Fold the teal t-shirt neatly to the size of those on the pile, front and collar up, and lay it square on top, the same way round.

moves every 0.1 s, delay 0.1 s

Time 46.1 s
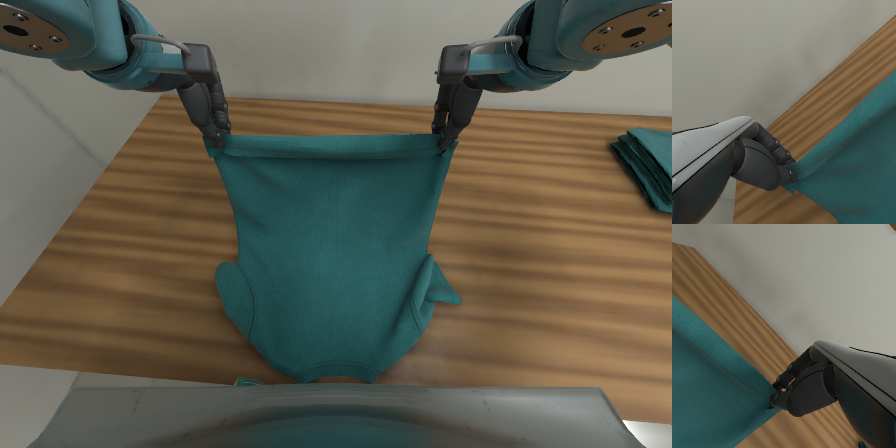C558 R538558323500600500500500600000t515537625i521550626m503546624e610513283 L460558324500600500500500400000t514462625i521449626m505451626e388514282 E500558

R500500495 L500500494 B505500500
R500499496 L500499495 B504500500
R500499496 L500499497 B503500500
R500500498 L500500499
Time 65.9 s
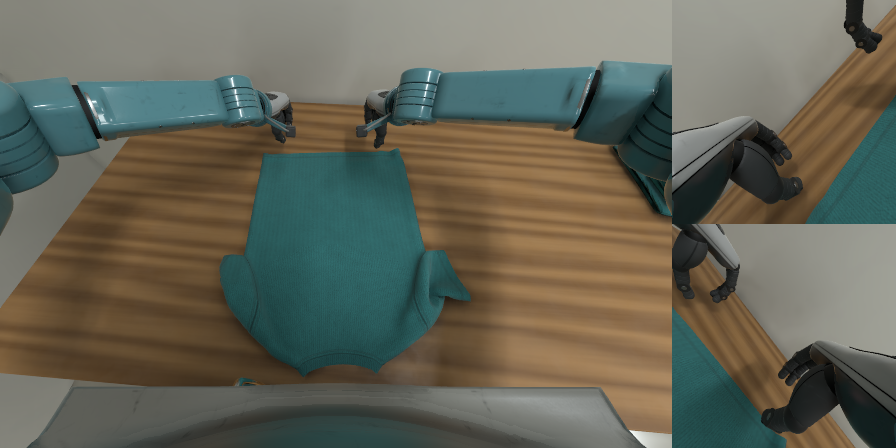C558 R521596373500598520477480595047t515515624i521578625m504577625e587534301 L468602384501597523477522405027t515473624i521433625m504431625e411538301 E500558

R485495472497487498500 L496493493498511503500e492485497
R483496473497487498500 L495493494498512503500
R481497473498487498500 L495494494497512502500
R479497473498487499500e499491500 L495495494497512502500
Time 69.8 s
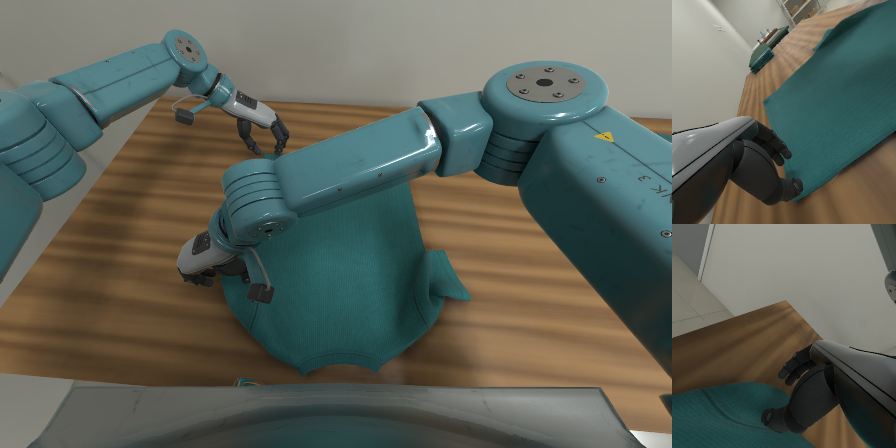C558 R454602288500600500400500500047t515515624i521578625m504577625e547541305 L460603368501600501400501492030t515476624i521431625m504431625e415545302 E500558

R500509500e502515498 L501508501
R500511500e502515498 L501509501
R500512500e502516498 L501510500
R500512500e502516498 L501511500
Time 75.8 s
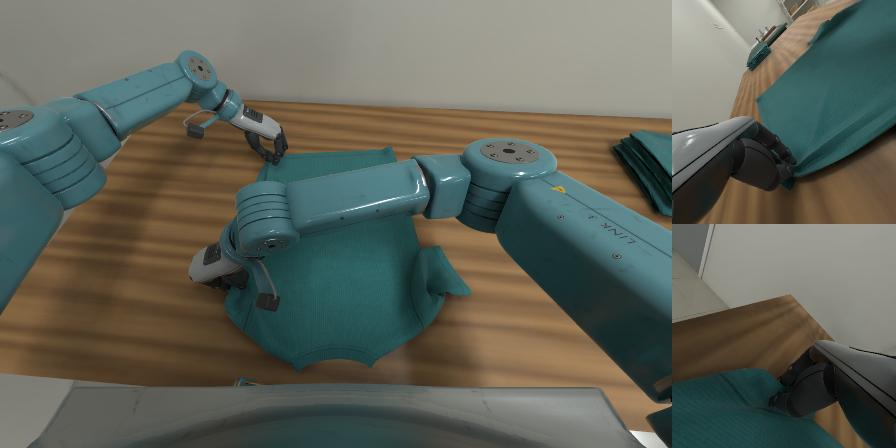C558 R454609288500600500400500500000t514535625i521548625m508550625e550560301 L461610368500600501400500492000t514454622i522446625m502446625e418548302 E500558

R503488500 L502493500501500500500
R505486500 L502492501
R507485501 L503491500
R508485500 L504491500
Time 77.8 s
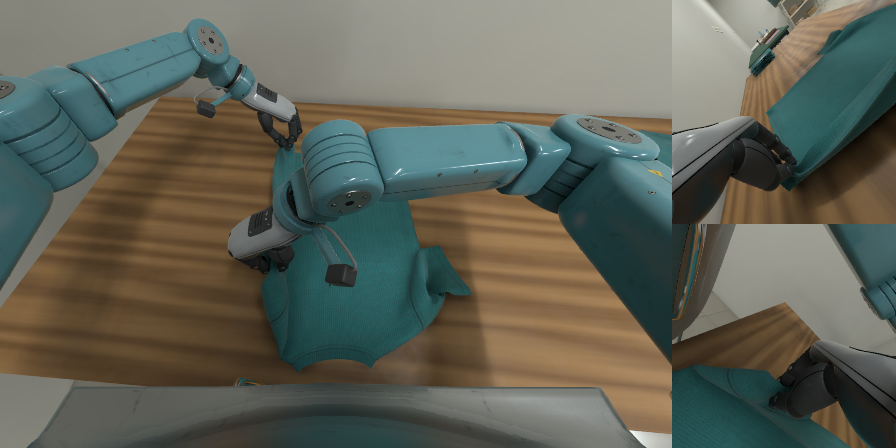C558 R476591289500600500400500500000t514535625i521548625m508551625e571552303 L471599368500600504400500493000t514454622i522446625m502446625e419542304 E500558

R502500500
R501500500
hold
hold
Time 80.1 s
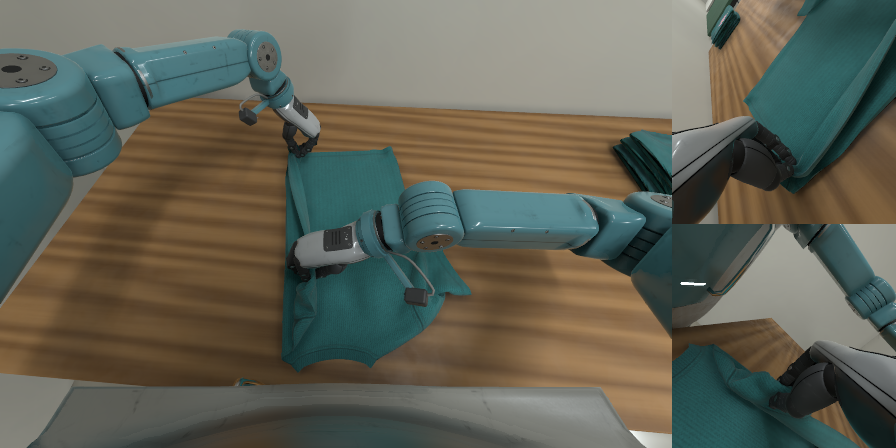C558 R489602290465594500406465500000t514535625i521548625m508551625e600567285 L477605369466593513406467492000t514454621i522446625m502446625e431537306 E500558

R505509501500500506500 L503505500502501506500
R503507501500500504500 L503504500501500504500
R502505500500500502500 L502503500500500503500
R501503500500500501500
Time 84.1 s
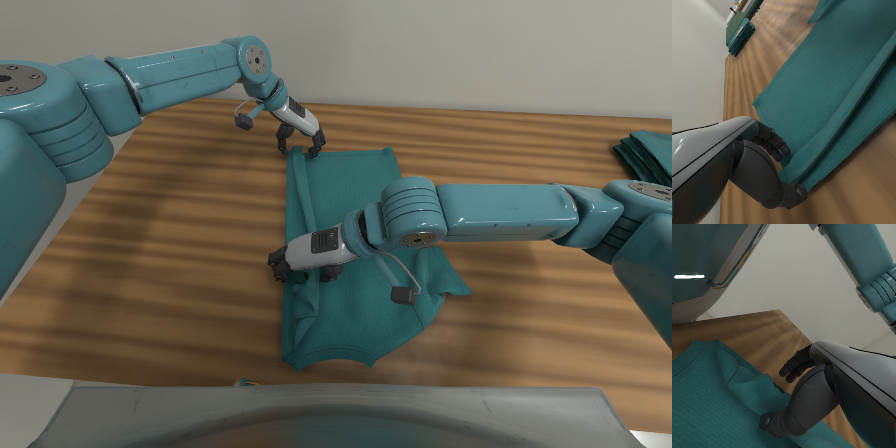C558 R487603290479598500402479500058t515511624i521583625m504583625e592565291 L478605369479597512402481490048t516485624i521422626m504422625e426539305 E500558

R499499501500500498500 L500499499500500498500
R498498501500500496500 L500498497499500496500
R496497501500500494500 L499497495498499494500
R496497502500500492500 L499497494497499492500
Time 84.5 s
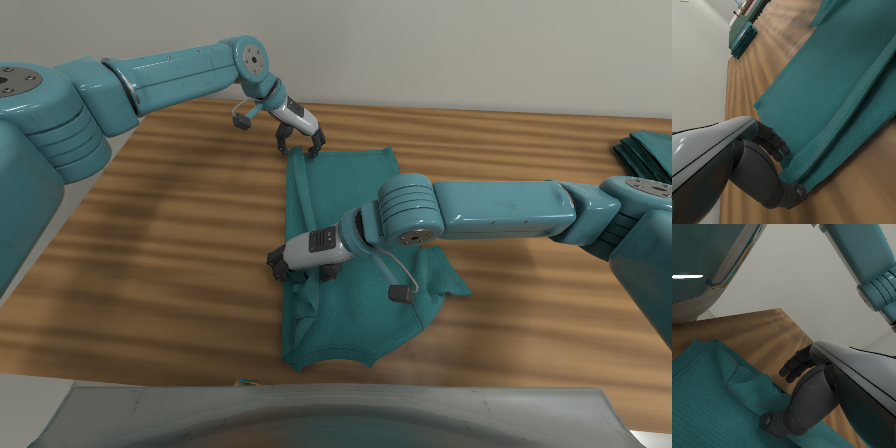C558 R486603290483599500401483500058t515511624i521583625m504583625e589564294 L478604368483598511402484490048t516485624i521422626m504422625e423540305 E500558

R496497502500500491500 L499498493497500491500
R495498503500500490500 L499499493497500490500
R495499502500500490500 L499499493497500490500
R496500502500500490500 L499500493497500490500
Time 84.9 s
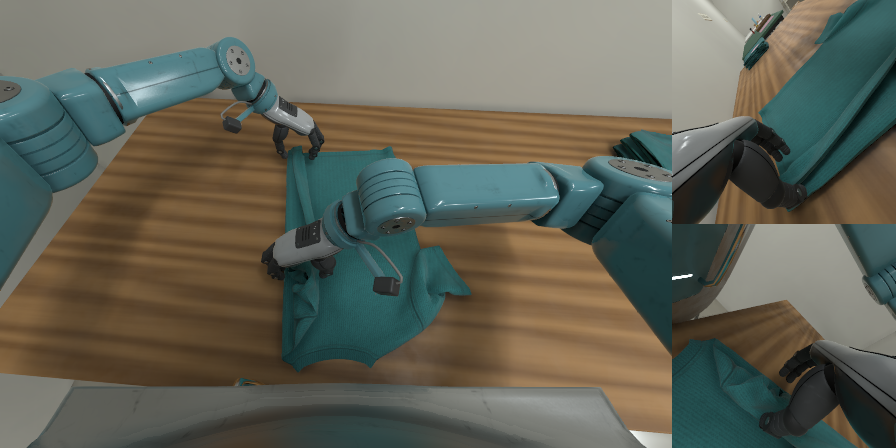C558 R485602291497600500400497500058t515511624i521583625m504583625e581559299 L478603365497600507401497490048t516485624i521422626m504422625e418543303 E500558

R497501503500500491500 L500501493497500490500
R497503503500500491500 L500503493497500491500
R497504503500500490500 L500504494498500491500e492508495
R497504503500500491500 L500505494498500491500
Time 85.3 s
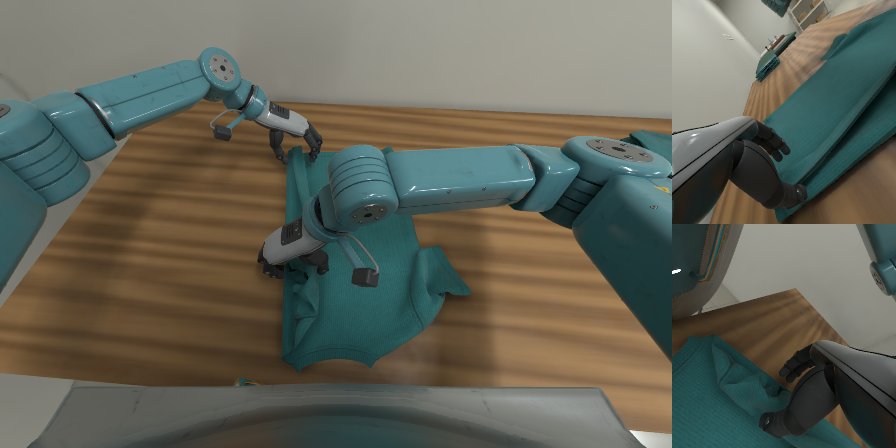C558 R484603292511599500401511500058t515511624i521583625m504583625e573556302 L479604362511599502401511490048t516485624i521422626m504422625e413548301 E500558

R498504502500500493500 L500505495498500492500
R499504501500500495500 L500504496498500495500
hold
R499500500 L500500499500500499500
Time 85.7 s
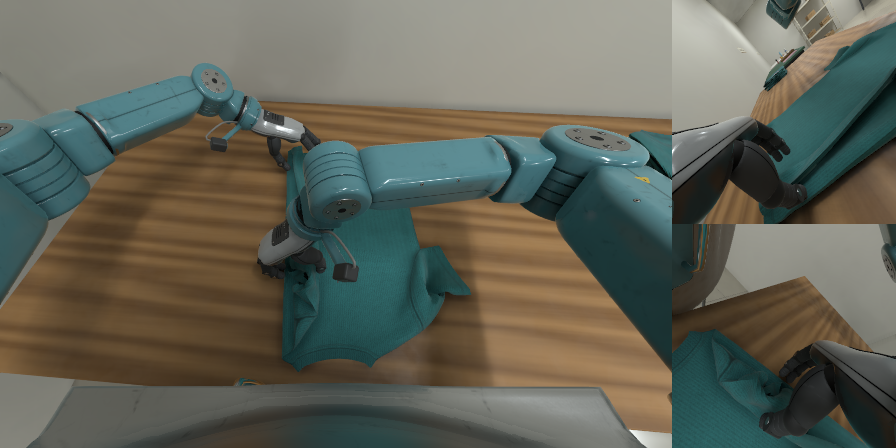C558 R484605293520598500402520500058t515511624i521583625m504583625e569555303 L479606360520598500403520489048t516485624i521422626m504422625e412551300 E500558

hold
hold
R502501500 L502500500
R504502500 L504501500
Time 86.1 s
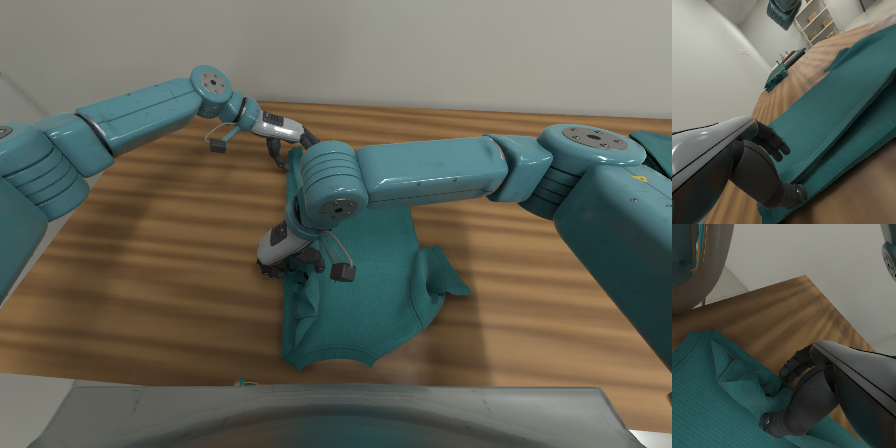C558 R484605293520598500402520500058t515511624i521583625m504583625e569555303 L479606360521598500403521489048t516485624i521422626m504422625e412551299 E500558

R506503500 L507501500
R508504500 L509502500
R510503500 L509501500
R511502500 L509501501
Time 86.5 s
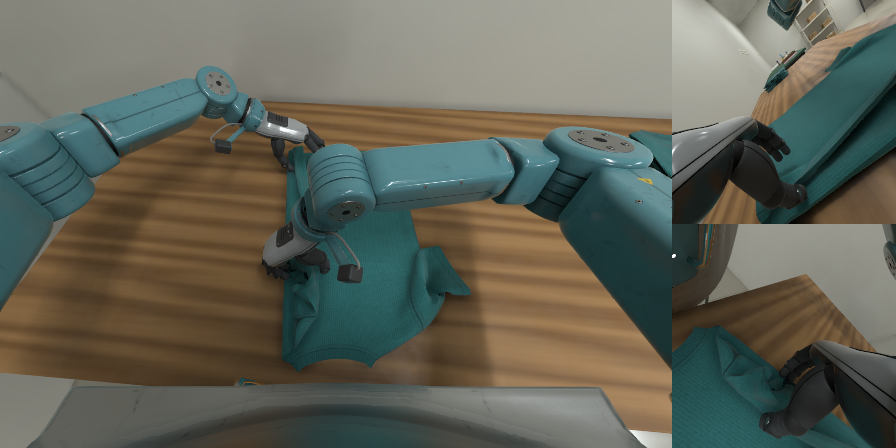C558 R487606293520598500402520500058t515511624i521583625m504583625e573555302 L482607360521598500403521489048t516485624i521422626m504422625e414552300 E500558

R511501500 L510501501
R512501500 L511501500
R511501500 L510500500
R511501500 L510500500
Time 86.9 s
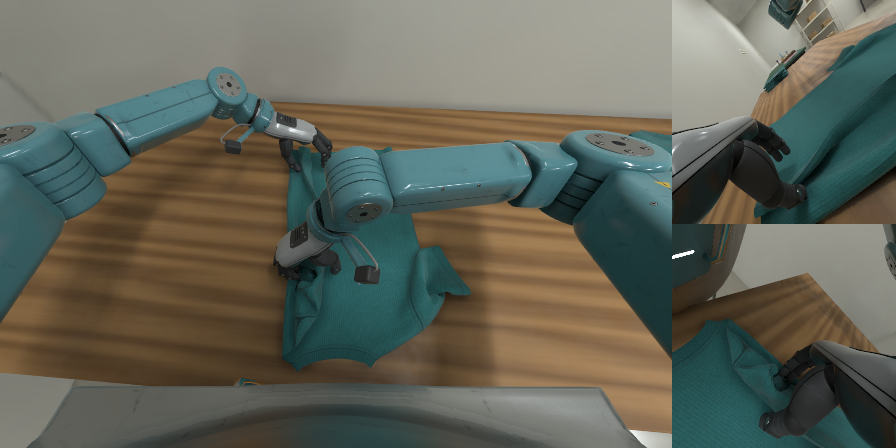C558 R492606293520598500402520500058t515511624i521583625m504583625e578556301 L487607360521598500403521489048t516485624i521422626m504422625e417552301 E500558

R511501500 L510500501
R512501500 L510501501
R512500500 L510501500
R511500500 L510501500
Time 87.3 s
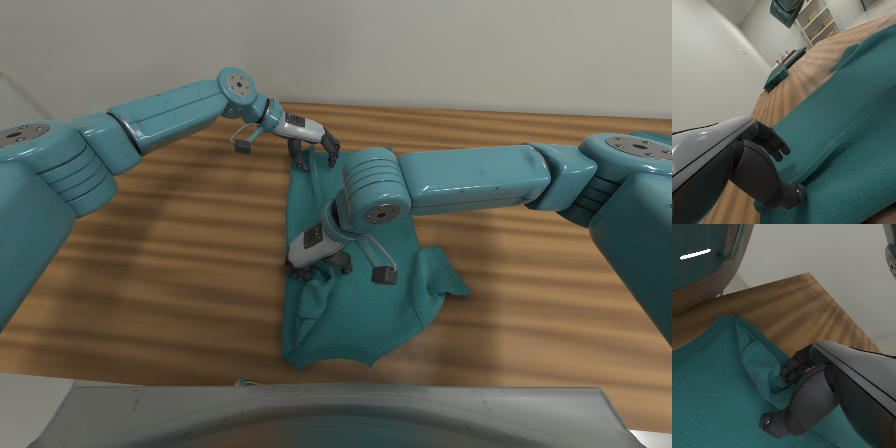C558 R496607293520598500402520500058t515511624i521583625m504583625e583555300 L491607360521598500403521489048t516485624i521422626m504422625e420552302 E500558

R511501500 L510501500
R511501500e510495498 L510501500
R511500500e510495498 L510501501
R511500500 L510500501
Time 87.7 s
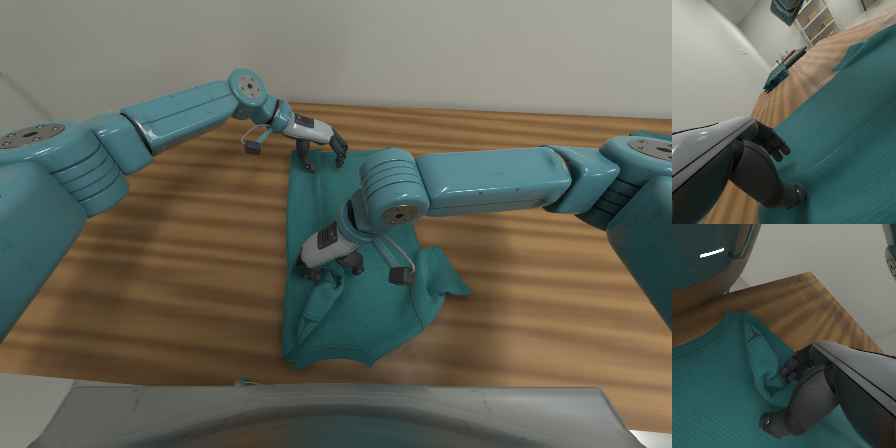C558 R501607293520598500402520500058t515511624i521583625m504583625e587554298 L495607360521598500403521489048t516485624i521422626m504422625e423553303 E500558

R511500500 L510500500e508496504
R511500500 L510500500
R511500501 L510500501
R511501500 L510500501
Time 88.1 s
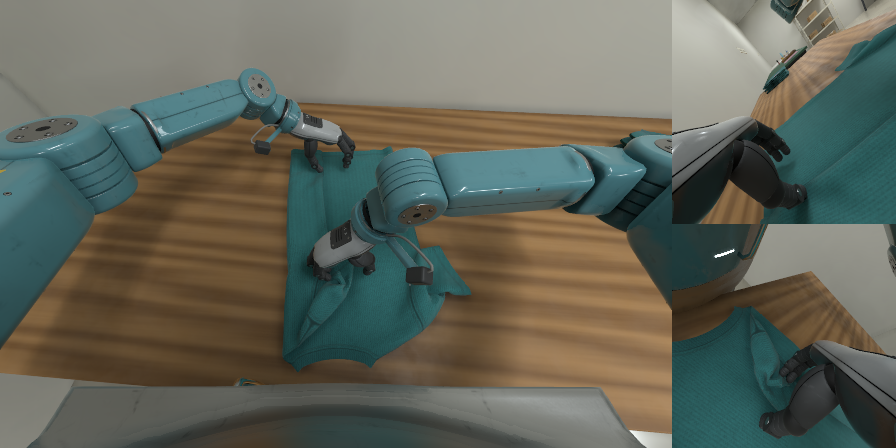C558 R506607293520598500402520500058t515511624i521583625m504583625e592554296 L499607360521598500403521489048t516485624i521422626m504422625e427552304 E500558

R511501500 L510500500
R511500500 L509500500
R508500500 L507500500
R506500500 L504500500
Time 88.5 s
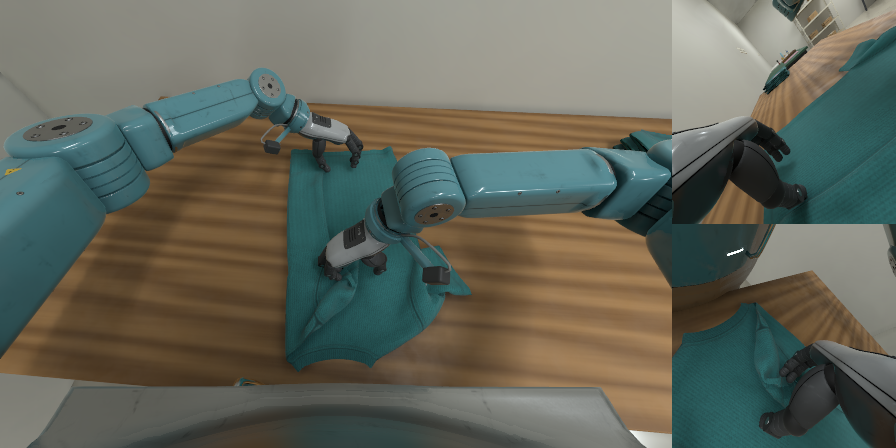C558 R511607293520598500402520500058t515511624i521583625m504583625e597553294 L504607360521598500403521489048t516485624i521422626m504422625e430552304 E500558

L502500500
hold
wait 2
R502500500500500499500 L500499500
R505500500500500498500 L500498500
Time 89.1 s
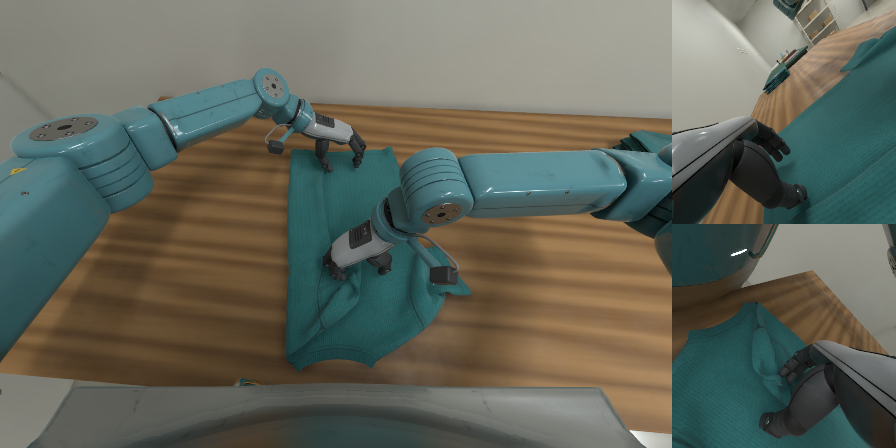C558 R512607293520598500402520500058t515511624i521583625m504583625e597553294 L504607360521598500403521489048t516485624i521422626m504422625e430552304 E500558

R508500500500500497500 L500496500500499501500
R510499500500500496500 L500495500
R511499500500500496500 L500494499500499501500
R511499501500500496500 L500494499499498501500
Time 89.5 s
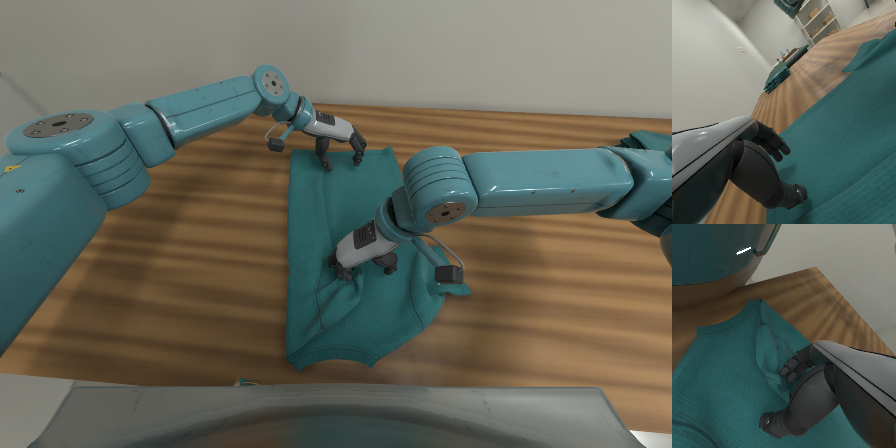C558 R515606293525597500403525500058t515511624i521583625m504583625e599551293 L504606360520598500403520488048t516485624i521422626m504422625e429550304 E500558

R511499500500500496500 L500494499499498501500
R511500500500500497500 L501494499500499501500
R512500499500500497500 L500495500500499501500
R512500499500500497500 L500495500500498501500
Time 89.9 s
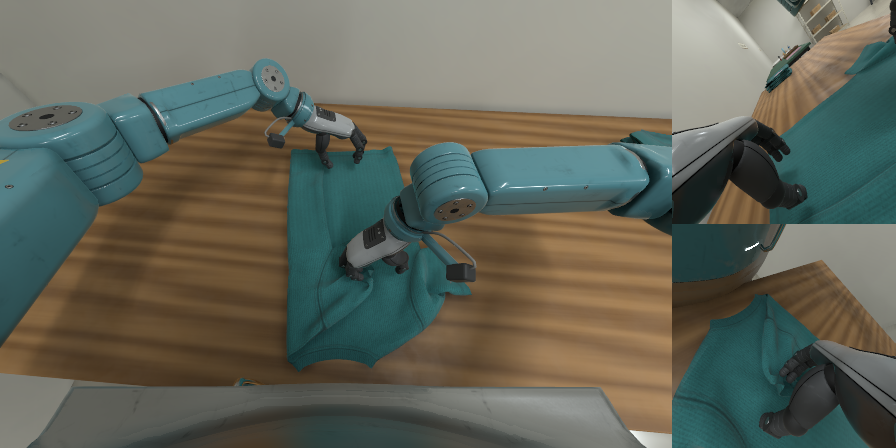C558 R520606293530596500404530500058t515511624i521583625m504583625e601550292 L505603360518598500403518486048t516485624i521422626m504422625e428548305 E500558

R511500499500500497500 L500494499500498501500
R511499499 L500494499500499501500
R511499499500500498500 L500494499499499501500
R511499499 L500494499499498501500
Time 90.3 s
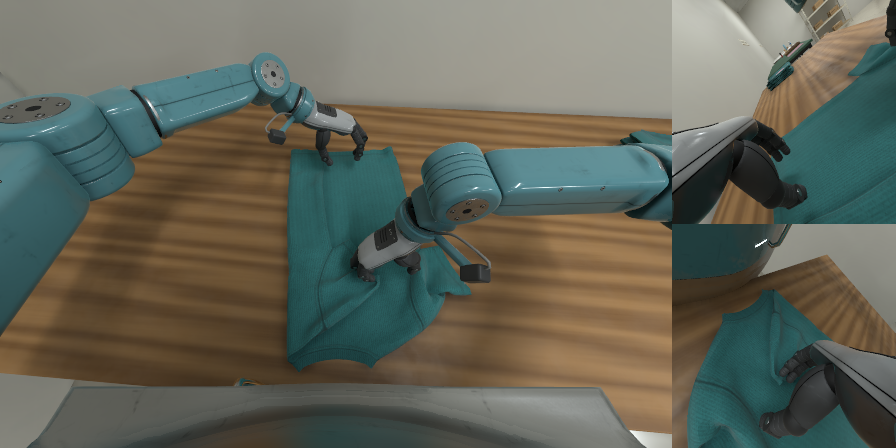C558 R526606292533594500406533500058t515511624i521583625m504583625e604549290 L504601360517599500403517484048t516485624i521422626m504422625e427546305 E500558

R511500498 L500494499500498501500
R511499498 L500494500500499501500
R512499498 L501495500499499501500
R511499499 L501495499499498501500
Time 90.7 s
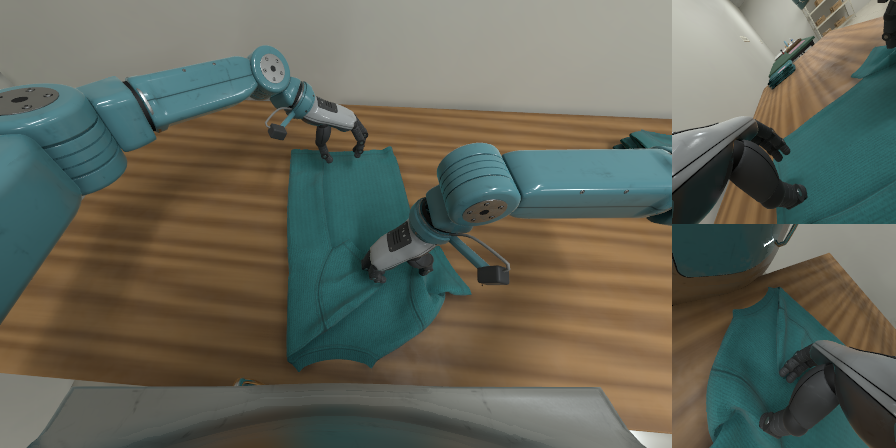C558 R530606292534594500406534500058t515511624i521583625m504583625e609548287 L504598359515599500403515481048t516485624i521422626m504422625e427544305 E500558

R509499499 L500496499
R506499499 L500496500500499501500
R503500500
hold
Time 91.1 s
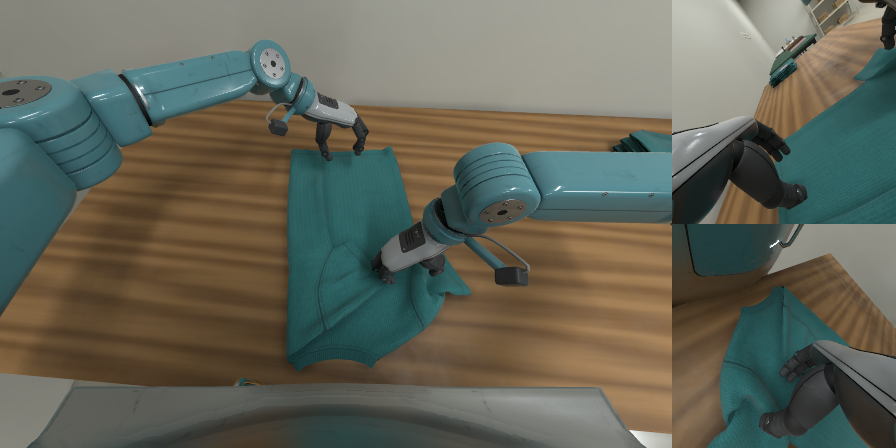C558 R534605291534594500406534500058t515511624i521583625m504583625e611548285 L505596359514599500403514479048t516485624i521422626m504422625e426542305 E500558

hold
hold
R503498500t500507501i500494500m500494500 L497499497t499495500i500506500m500505500
R505495501500500501500t500512501i500489500m500489500 L494498494
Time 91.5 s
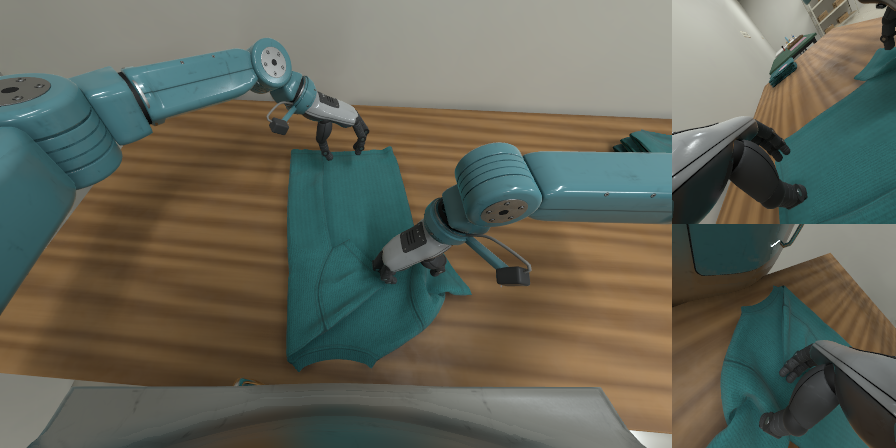C558 R534605291534594500406534500055t515512624i521582625m504582625e612547284 L504596359514599500403514479046t516484624i521423626m504423625e425542305 E500558

R508492502500500502500t500512500i500488500m500488500 L492497491500501501500t500495500i500506500m500505500e487492497
R510491503500501502500t500503500i500498500m500499500 L490497488t500496500i500505500m500505500e485491497
R513489504500501503500t501514497i500491498m500495499 L489496485500502501500t500496500m500505500
R514487505500501503500t500502500i500497500m500496500 L487496483500502501500t500496500
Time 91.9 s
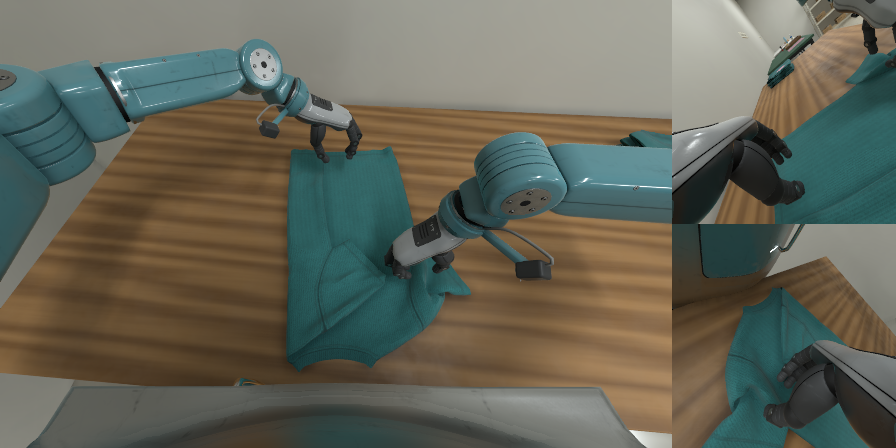C558 R539601292531595500405531501035t515523624i521572625m504574625e617545280 L500595354513599500403512481033t515478625i521431626m504430625e419539304 E500558

R515486507501501503500t500507498i500493499m500495499 L486495480500502502500i500503499m500501499
R515486509501501504500t501516495i500487497m500492498 L487494477500502502500t501492498i499506498m500503499
R514489511500502504500t500501500i500499500m500499500 L488494475500502502500t500499500i499500500m500501500
R512492513500502504500t500505500i500497500m500497500 L490495474500502502500m500500501e482486492
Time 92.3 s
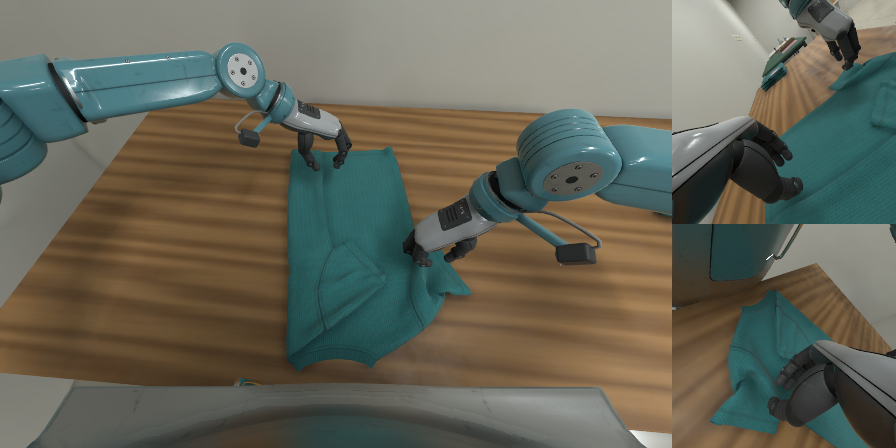C558 R545596296525597500403525503012t516536621i521560623m504566624e623542272 L494593344510599500402510483024t516472624i521435624m504433625e409535301 E500558

R510494516501501504500t499489503i500508502m500503501 L493497473500502502500t499502501i500497501
R509495520501500503500 L496497473500502502500m500499500
R508497523501500503500 L500499472499502502500
R507497525501501503500e499496502 L504500471499503502500
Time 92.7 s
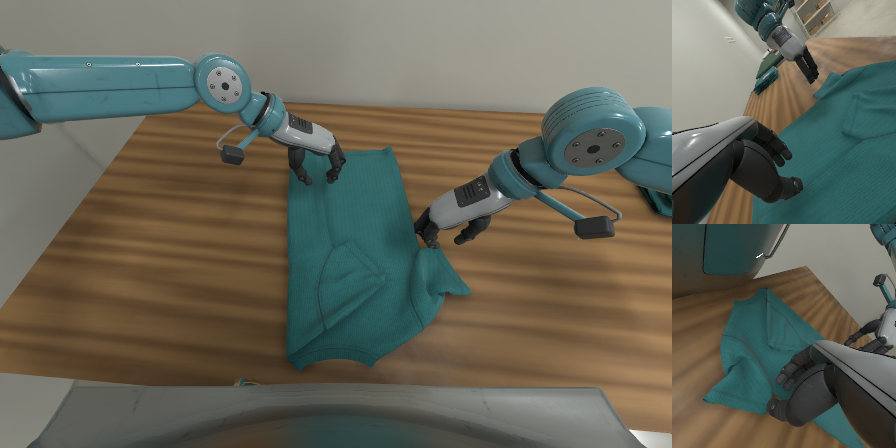C558 R548594304520598501402520504027t515526624i521568625m504568625e624541270 L492591332507600500401507486028t515475625i521432625m504432625e404530298 E500558

R507497527501501503500 L507500470500503502500
R506497529 L511499469500502502500e502486500
R506497530500500502500 L514500468499502502500e509485503
R506497531501501503500 L517500469499502502500
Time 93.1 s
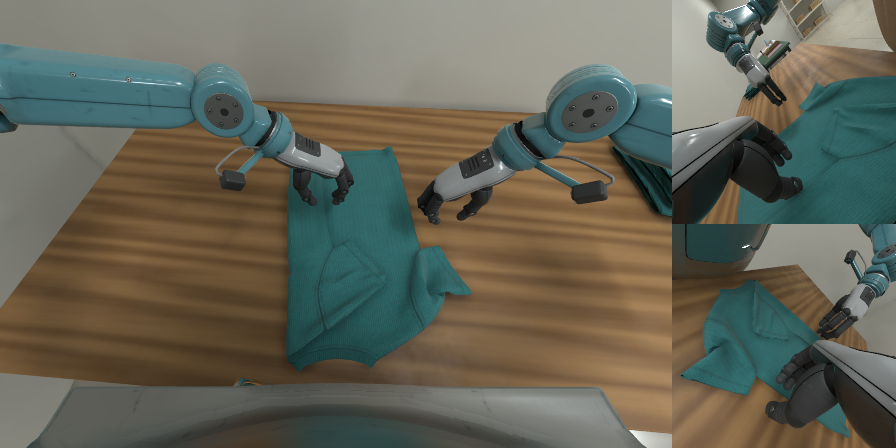C558 R551592317516599501401516505028t515525624i521568625m504569625e623540273 L497591319504600500401504490028t515475625i521432625m504431625e405524298 E500558

R504498531501501503500 L518500470500502502500
R503499530501501503500 L520500471500502501500
R503499529502501503500 L521500474500502501500
R503500528502500503500 L522500478500502501500
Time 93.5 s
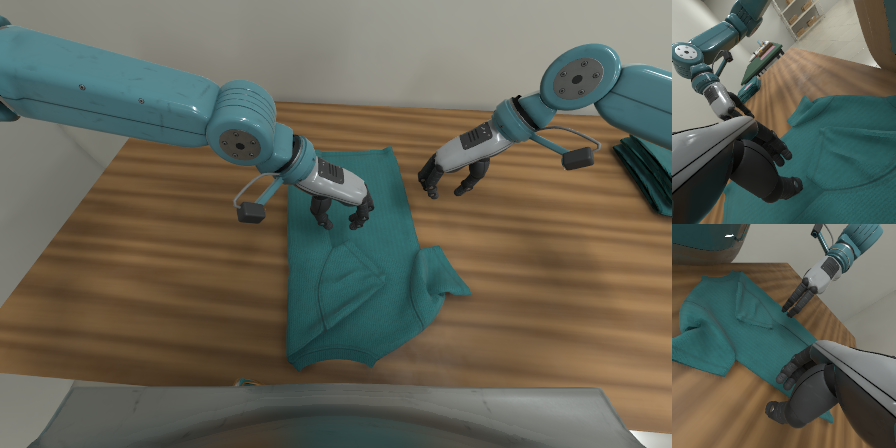C558 R553591330511599503401511507028t515525624i521568625m504569625e619542277 L505591306502600500400502493028t515475625i521432625m504431625e412520300 E500558

R502500527501500503500 L522500483500502501500e524493507
R499500525 L521500486500502501500
R497501524501500502500 L521501489500502501500
R495502524501500502500 L523502490
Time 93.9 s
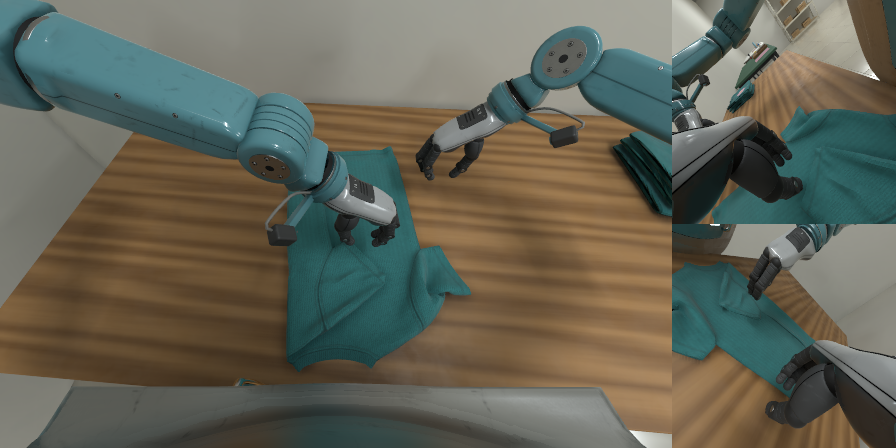C558 R552591341507600503400507507028t515525624i521568625m504569625e614543283 L514592300500600500400500495028t515475625i521432625m504431625e422518303 E500558

R493504523e484500515 L525504491500501500500
R490505523500500501500e482500515 L525505492
R488506522500500502500 L526506492500501499500
R486507522 L528506493500501499500
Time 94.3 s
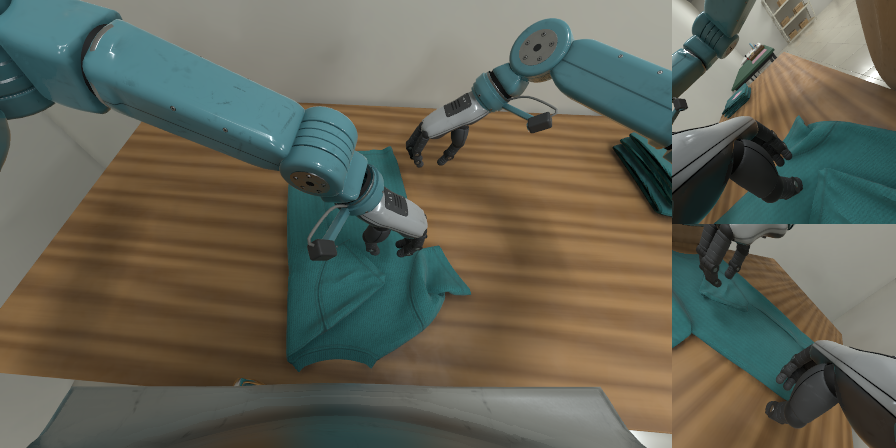C558 R548594351505600503400504507028t515525624i521568625m504569625e606544290 L525594296500600500400500497028t515475625i521432625m504431625e434520305 E500558

R485508522501499502500 L530507494500501500500e531506502
R483508521 L531508494500501500500e531507501
R482509519501500501500 L530509495e530511500
R482509518500500501500 L528509497500501499500e523523501
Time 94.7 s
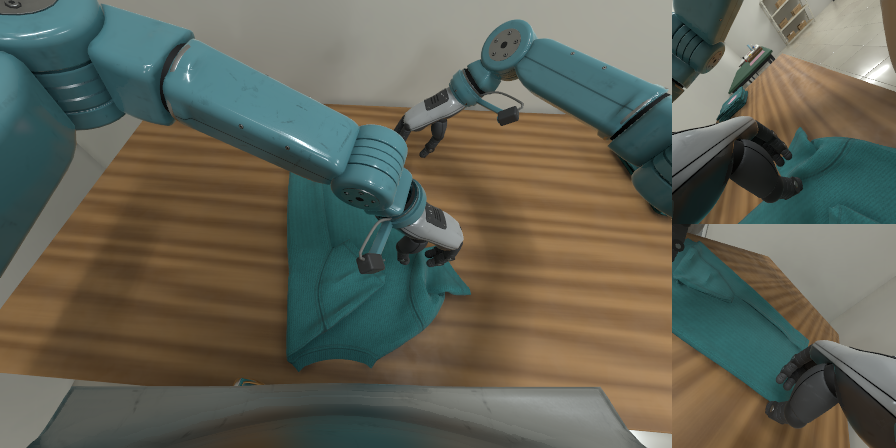C558 R541597360502600503400502506028t515525624i521568625m504569625e595546297 L538597294499600500400499498028t515475625i521432625m504431625e447524306 E500558

R484508516500500501500 L526507498e519528500
R485507514501500501500 L524507499e517526499
R488506512501500501500 L520506499501501500500e515523498
R490506510 L517505499e513522497
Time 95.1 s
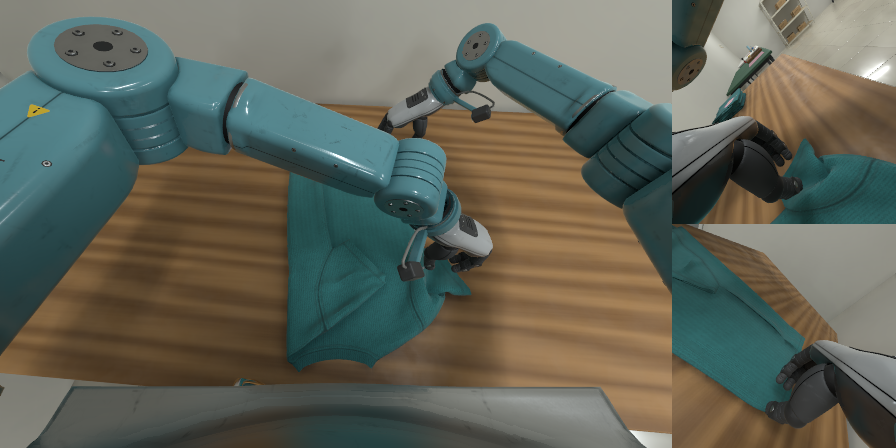C558 R535600366501600503400500505028t515525624i521568625m504569625e584548301 L548600293500600500400500500028t515475625i521432625m504431625e455535305 E500558

R491504508501500501500 L513503500e510517497
R493502505 L510503499e507512498
R497502503 Le504507499
hold
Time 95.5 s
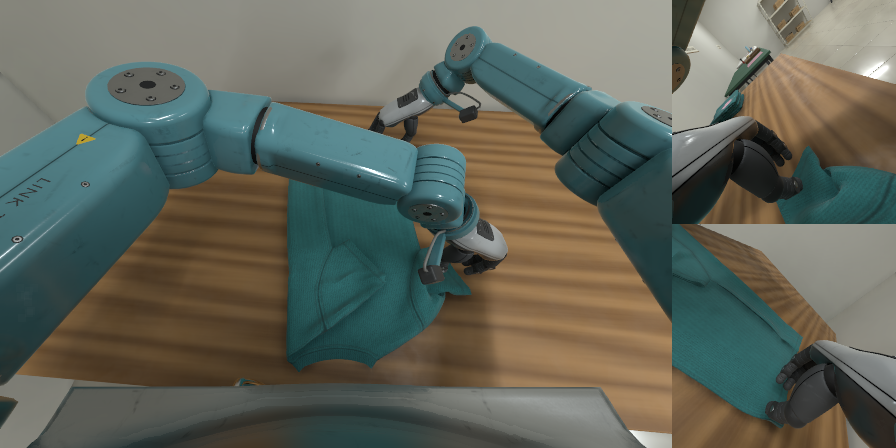C558 R532602368500600504400499505028t515525624i521568625m504569625e579548302 L553601292500600500400500500028t515475625i521432625m504431625e458540304 E500558

hold
L500500500
hold
R500502500 L500502500
R500504500 L500505499e499510499
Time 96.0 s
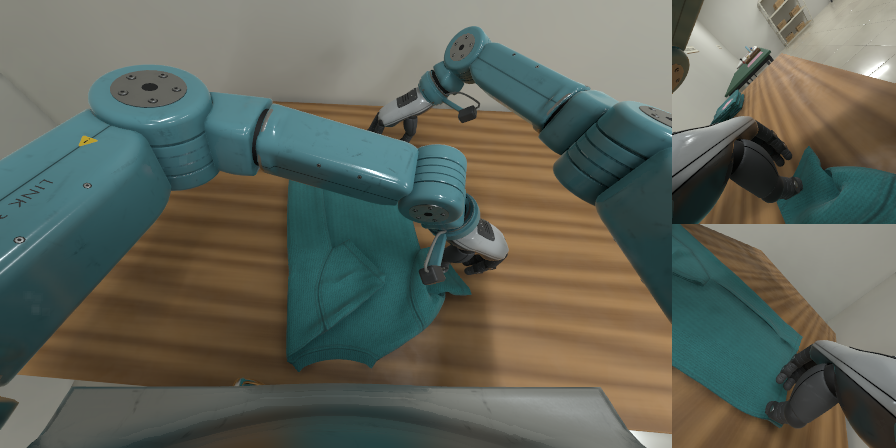C558 R532602369500600504400500505028t515525624i521568625m504569625e579548302 L553601293500600500400500500028t515475625i521432625m504431625e458540304 E500558

R500507500 L500508499e498515499
R499510500 L500510499e498515498
R500511500 L499512499e498515498
R500511500 L499512498e498515498
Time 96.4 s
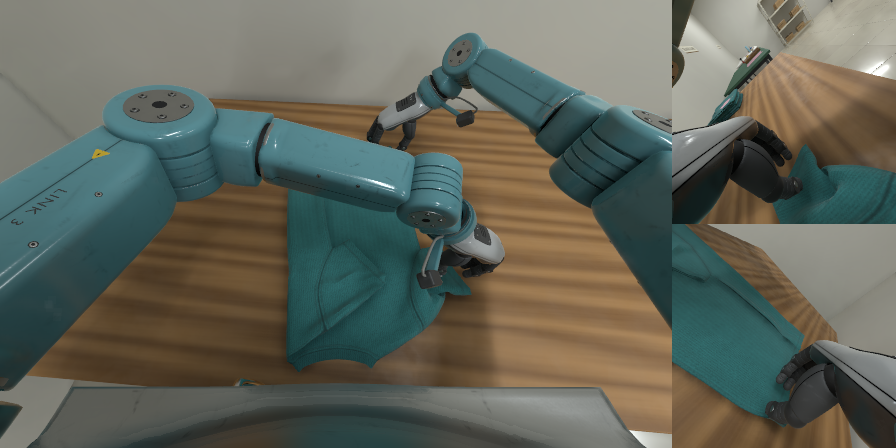C558 R532605369500600504400499505028t515525624i521568625m504569625e578550302 L553605292500600500400500500028t515475625i521432625m504431625e458547304 E500558

R500512500 L499512499e499515497
R500511500 L500511499e499514497
R500508500 L500509498e499513497
R500506500 L500506499e499511497
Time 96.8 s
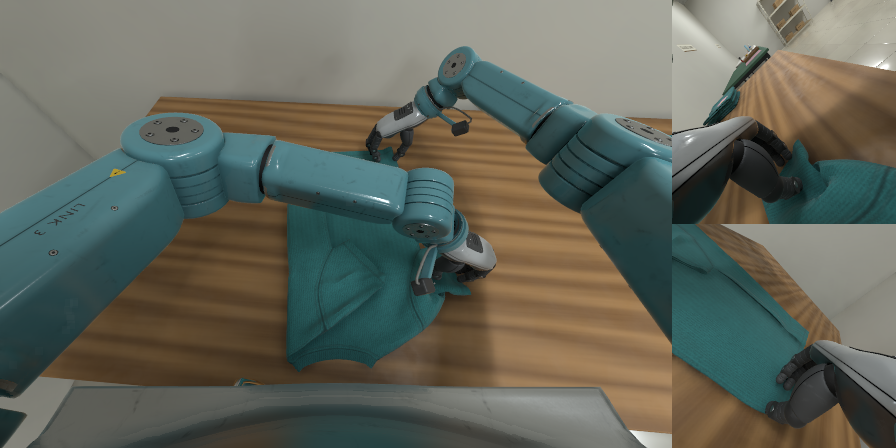C558 R532610369500600504400500505028t515525624i521568625m504569625e577552302 L552610292500600500400500500028t515475625i521432625m504431625e457553302 E500558

L500503500
R500502500
Ri500501500 Li501499500
hold
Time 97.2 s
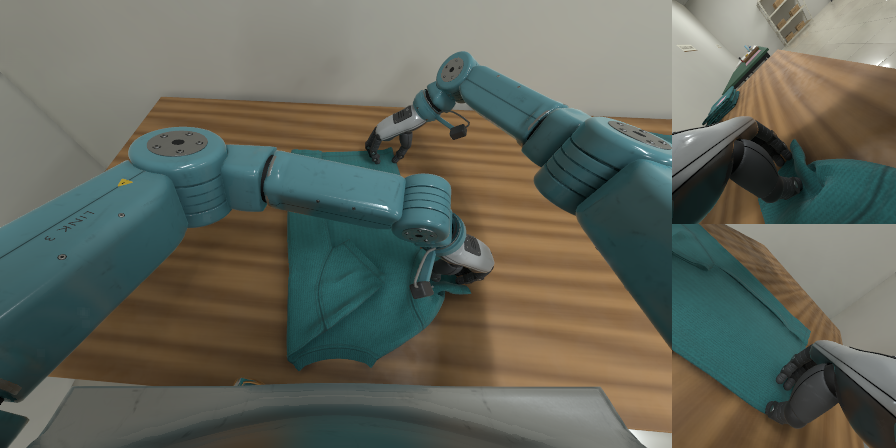C558 R532611369500600504400499505028t515525624i521568625m504569625e576552302 L552611292500600500400500500028t515475625i521432625m504432625e457555302 E500558

Rt500502500i500499500m500498500 Lt500496499i500502500m500502500
Rt500504500i500497500m500496500 Lt500494499i500504500m500504500e499505499
Lt500495500m500504500
Rt500504500i500497500m500496500 Li500504500m500504500
Rt500504500i500497500m500496500 Lt500497500i500504500m500504500
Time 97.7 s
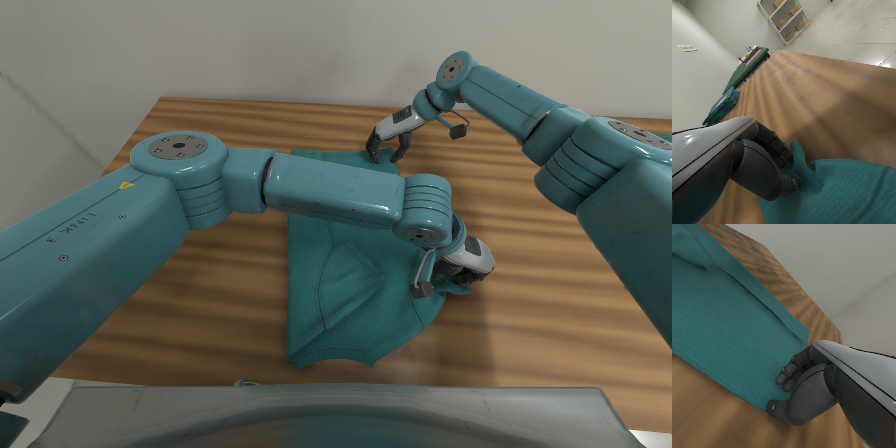C558 R532611369500600504400499505021t515528624i521565625m504565625e576552302 L553611292500600500400500500019t515470624i521436625m504436625e457556302 E500558

Rm500496500 Lt500496500i500504500m500504500
Rt500504500i500497500m500496500 Lt500495500i500504500m500504500
Rt500504500i500497500m500496500 Li500504500m500504500
Rt500504500i500497500m500495500 Lt500495500i500504500m500504500
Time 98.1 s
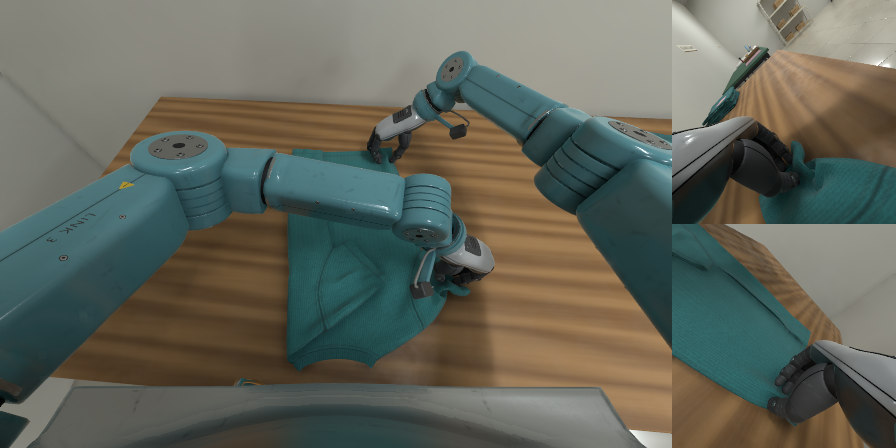C558 R532611369500600504400499505014t515532624i521562625m504560625e576552302 L553611292500600500400500500010t515466625i521441625m504441625e457556302 E500558

Rt500504500i500497500m500495500 Lt500495500i500505500m500504500
Rt500504500i500497500m500495500 Lt501495500i500505500m500504500
Rt500504500i500497501m500495500 Lt501495500i500505500m500504500
Rt500505500i500496501m500495500 Lt500494500i500505500m500505500
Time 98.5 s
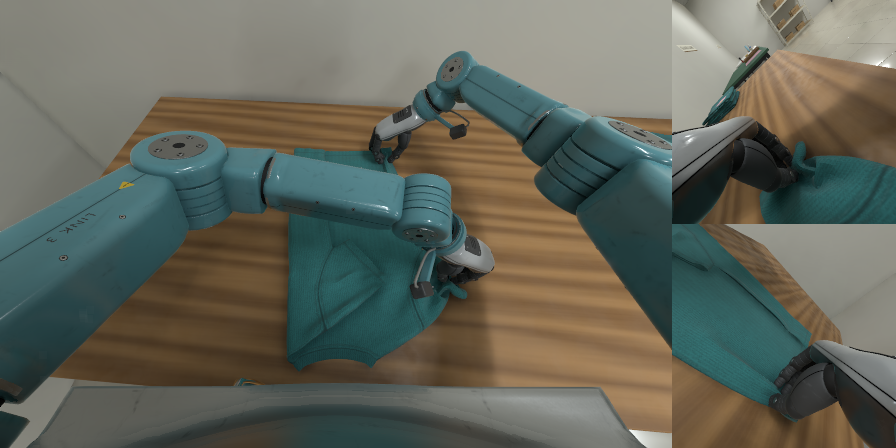C558 R532611369500600504400499505006t515536624i521559625m504555626e576552302 L553611292500600500400500500001t515462625i521446626m504445625e457556302 E500558

Rt500505500i500495500m500494500 Lt500493499i500506499m500505500
Rt500505500i500493500m500494500 Lt500492499i500507499m500505500
Rt500506500i500493499m500493499 Lt500497499i500502499m500506500
Rt500507500i500493499m500498499 Lt501491497i499506498m500503499
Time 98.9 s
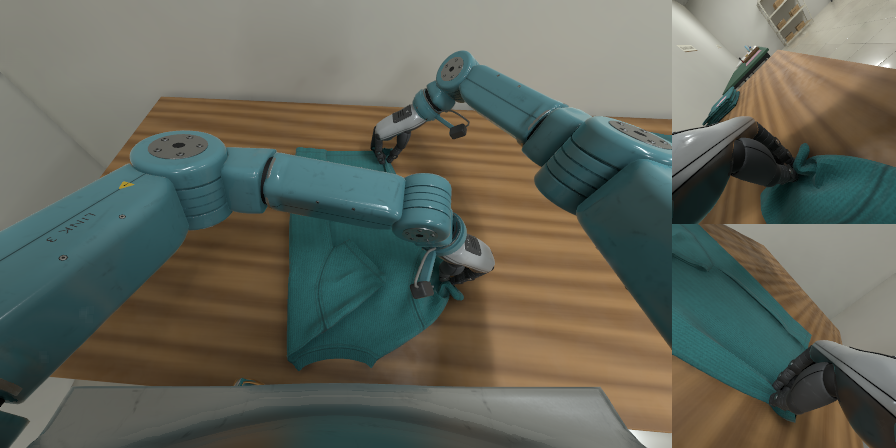C558 R531611369499600504400499505000t515538626i521554626m504551627e576552303 L553611292500600500400500500000t515461626i522448626m504449626e457556302 E500558

Rt501510497i500493498m500495498 Lt502477491i498515494m501507496
Rt502524490i499484493m501490494 Lt504464483i497522489m501510493
Rt504538483i497474488m501484492 Lt505461480i497525487m501512493
Rt504542479i496473486m501484491
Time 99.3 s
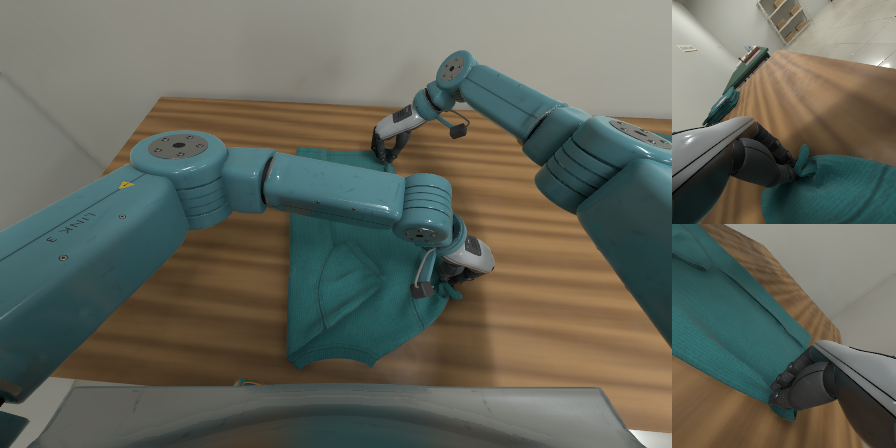C558 R532611369499600504400499505000t516538626i524551626m505551627e576552302 L553611292500600500400500500000t515460625i522449626m503450625e457556302 E500558

Rt504542480i494474487 Le499507498
hold
hold
hold
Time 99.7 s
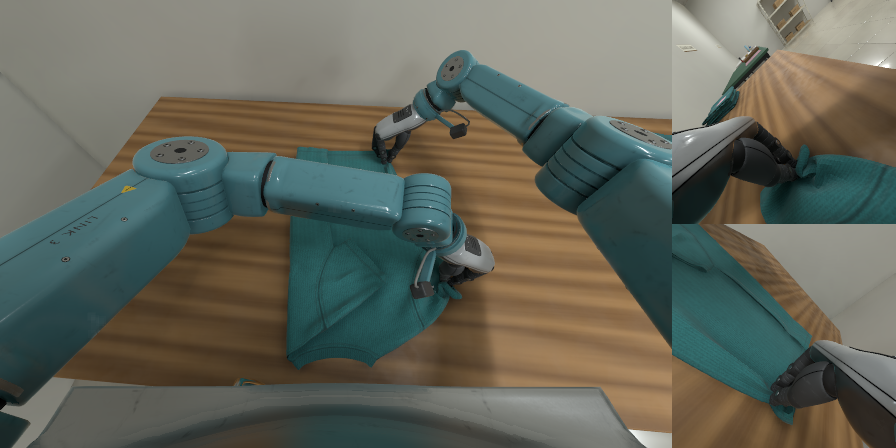C558 R532610369500600504400499505000t515539626i522551626m504550627e576552303 L553611292500600500400500500000t514460625i522449626m503450625e457557302 E500558

hold
R501503500 L501501501e500507498
R501502500 L502498501e501508497
R501500500 L504494501
R500498500 L505491501
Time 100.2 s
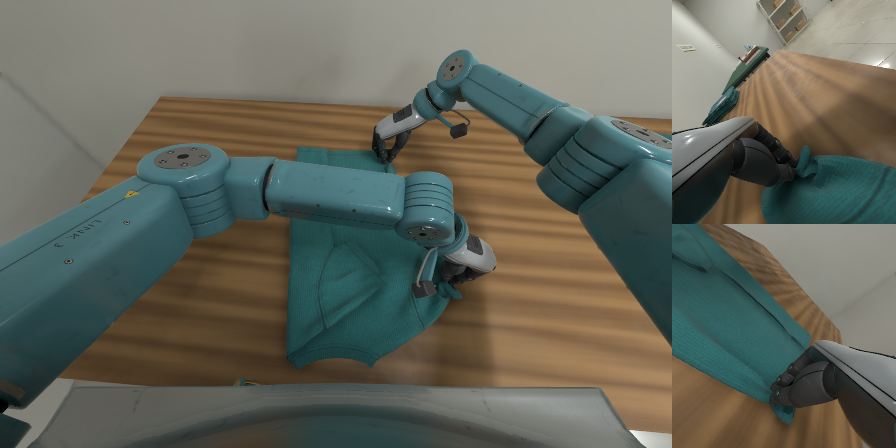C558 R532610369500600504400500505000t515539626i522551626m504549626e577552302 L553609292500600500400500500000t514455624i521453624m503449626e457559301 E500558

R500496500 L505488501i497519489
R499495500 L504486501t507470484
R499494500 L503484500
R498493500 L501483500500500499500i497518490
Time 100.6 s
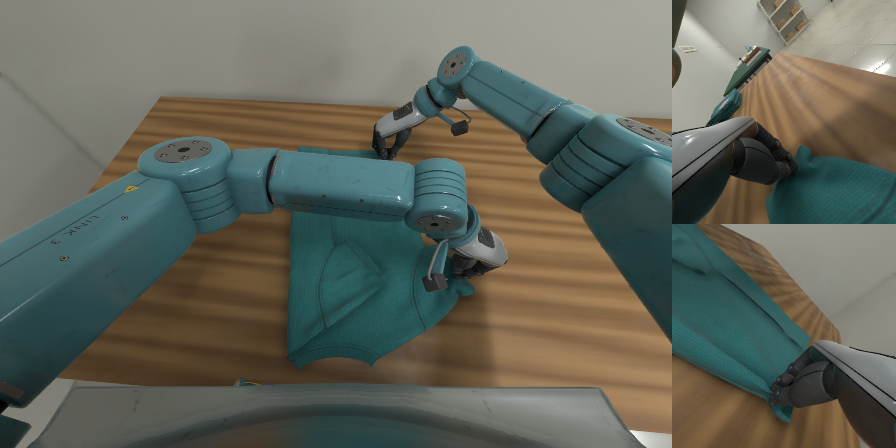C558 R531608369500600504400500505000t515539626i522551626m504549626e577551302 L555604292500600500400500500000t512452623i521454624m503449626e459556301 E500558

R498492500500500499500 L497482500
R497493500 L493483500500500499500t507471483
R496493500501500498500 L491482499500500498500
R496493499 L490483500
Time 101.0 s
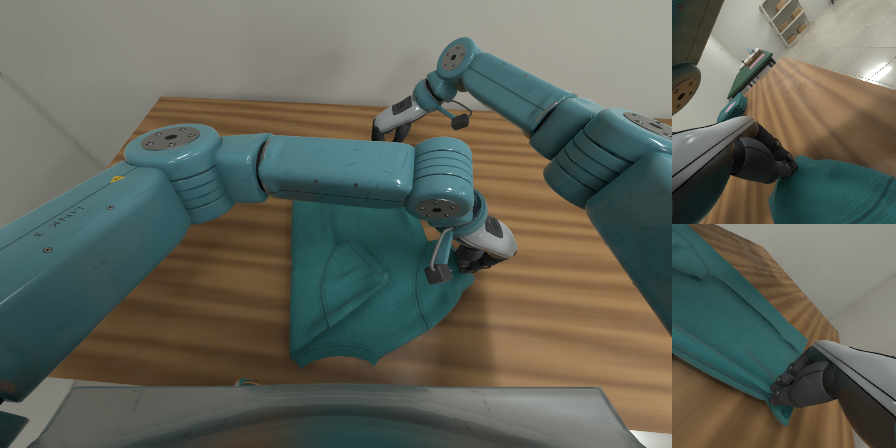C558 R530605369502600505400501505000t515539626i522551626m504549626e578549303 L553596292502600500400502500000t512452623i521454624m503448626e456553303 E500558

R496494499501500499500 L489485500499500499500
R496495500501500498500 L488486500499500499500e486488505
R495495500 L487486499500501498500e485486505
R494494500500500498500 L486487499500501498500
